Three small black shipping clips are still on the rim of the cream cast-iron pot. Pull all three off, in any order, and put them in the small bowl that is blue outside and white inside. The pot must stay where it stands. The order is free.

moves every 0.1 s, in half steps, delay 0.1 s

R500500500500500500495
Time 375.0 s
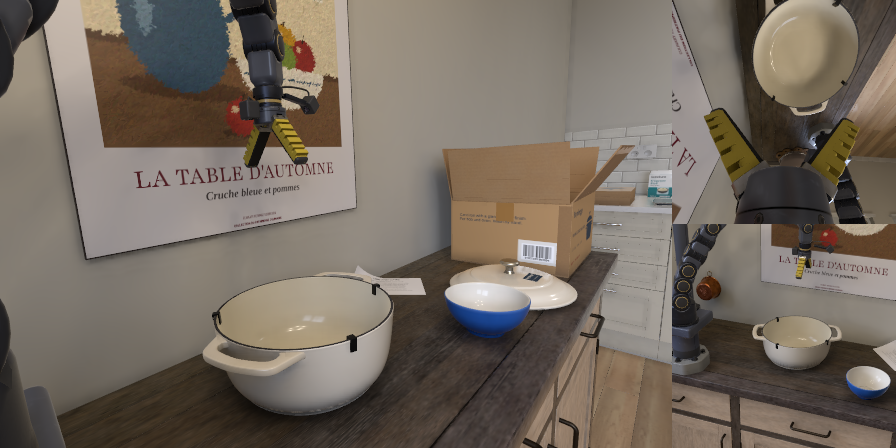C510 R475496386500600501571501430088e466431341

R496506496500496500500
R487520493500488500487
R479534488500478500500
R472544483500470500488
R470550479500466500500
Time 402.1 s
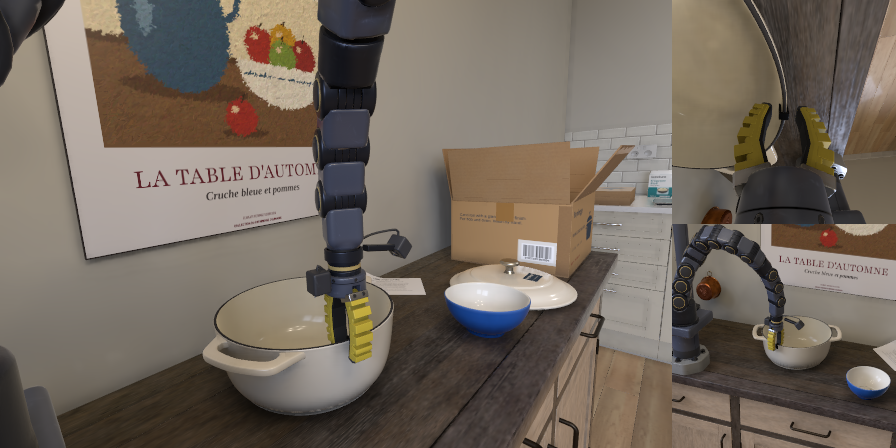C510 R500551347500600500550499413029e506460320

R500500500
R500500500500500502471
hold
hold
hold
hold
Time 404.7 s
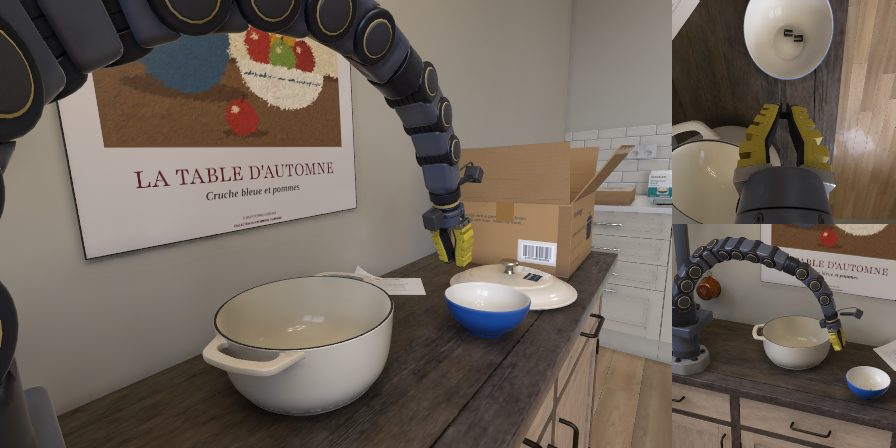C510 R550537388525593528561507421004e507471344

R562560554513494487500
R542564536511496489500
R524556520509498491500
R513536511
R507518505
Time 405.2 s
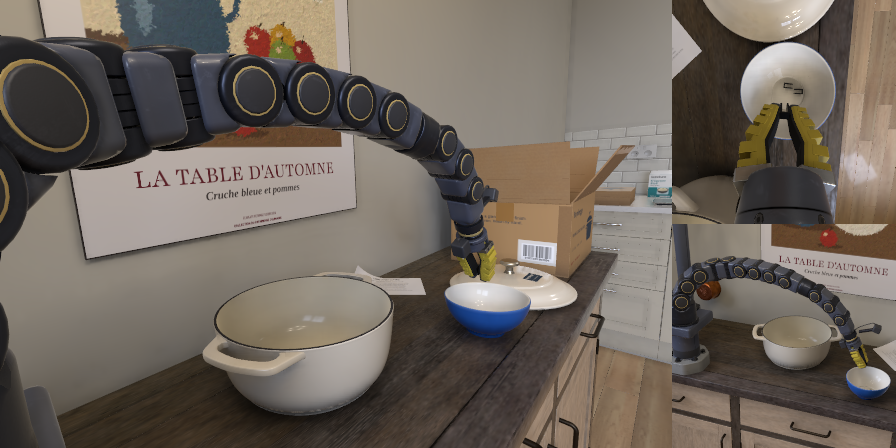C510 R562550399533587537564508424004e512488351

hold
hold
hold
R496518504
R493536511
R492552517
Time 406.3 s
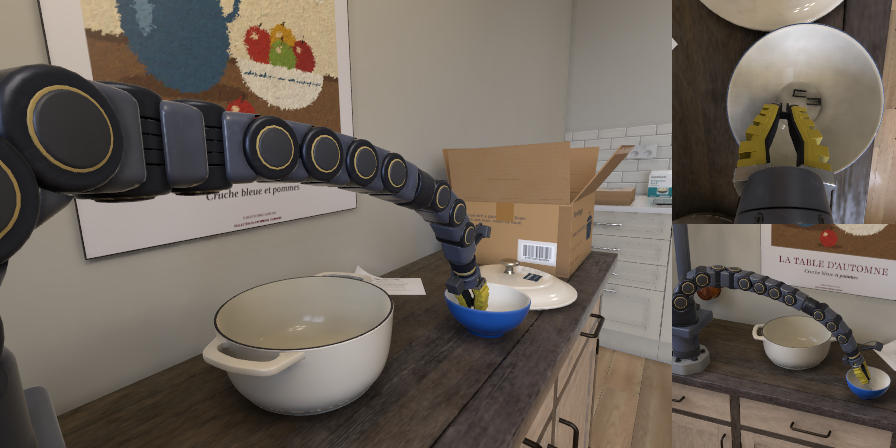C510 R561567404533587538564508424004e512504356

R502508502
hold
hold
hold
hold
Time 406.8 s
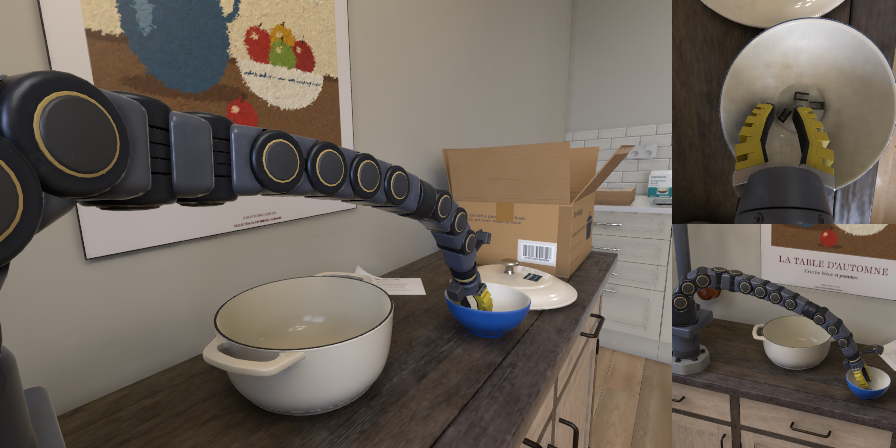C510 R562568405533587538565508424022e512505356

R498482496
R493462493
R491442489
R489426489500500500524
R486416485
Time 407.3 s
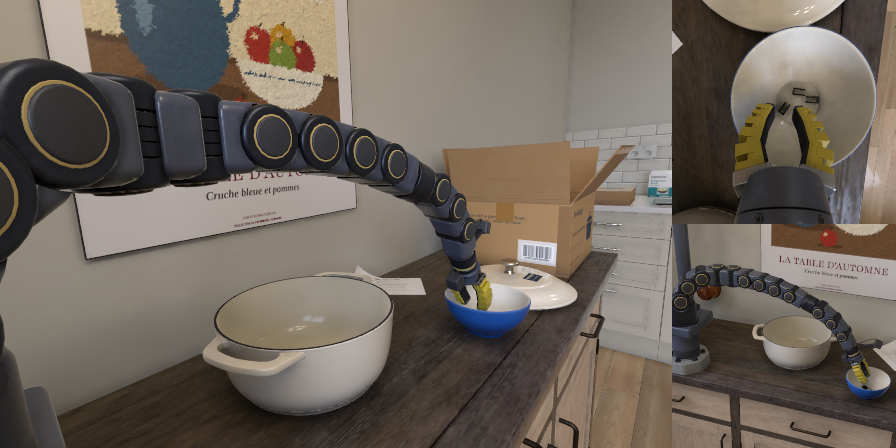C510 R560559403533586538565508424022e511492354

R485412485500500500540
R488412485500500500529
R487422487498500500524e484442479
R491438489e485458485
R493454493
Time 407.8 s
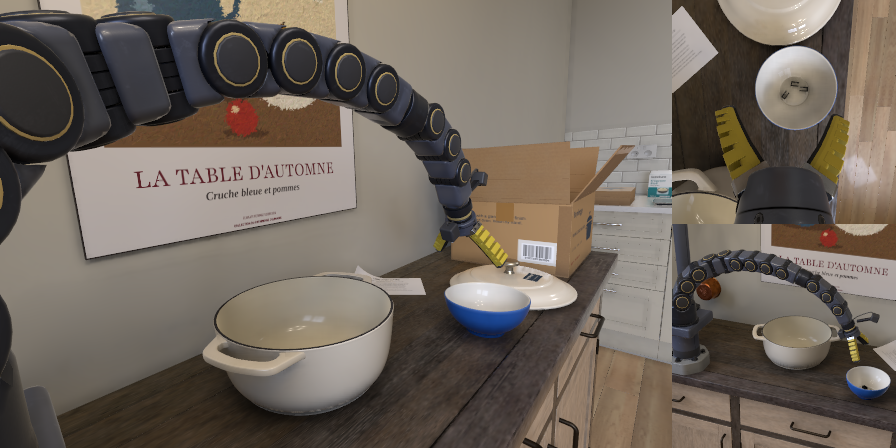C510 R556536399533587538565508424087e507474348

R496476496
hold
hold
hold
hold
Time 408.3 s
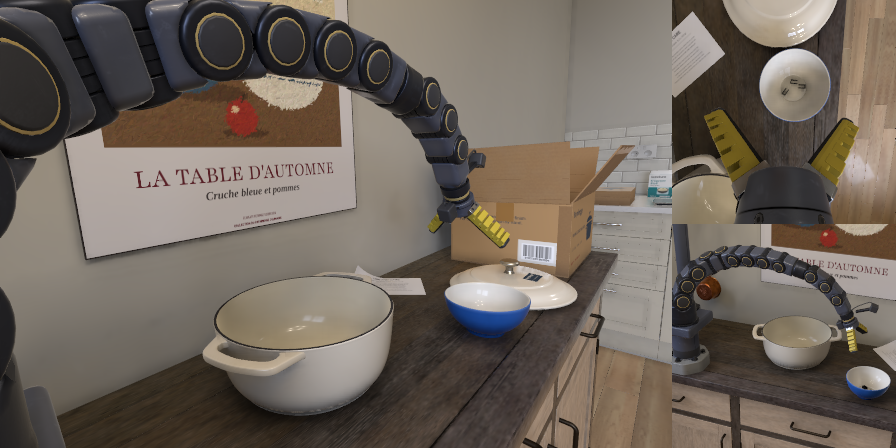C510 R556532398533587537565508424088e507472347

hold
hold
hold
hold
hold
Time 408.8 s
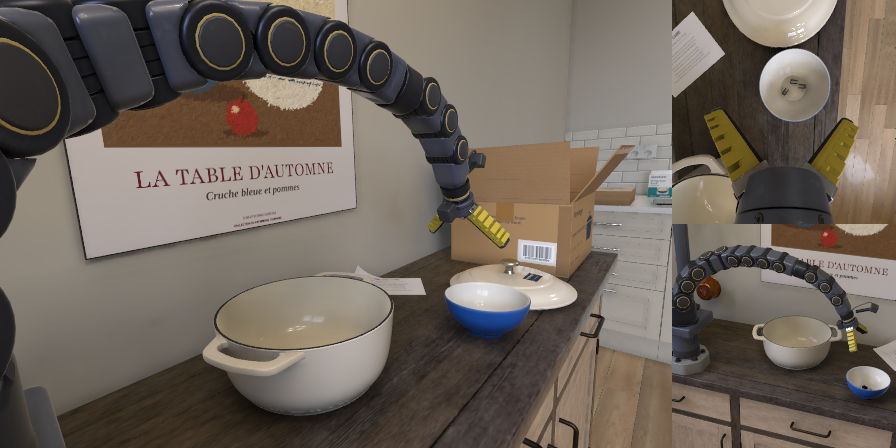C510 R556532398533587537565508424088e507472347

done
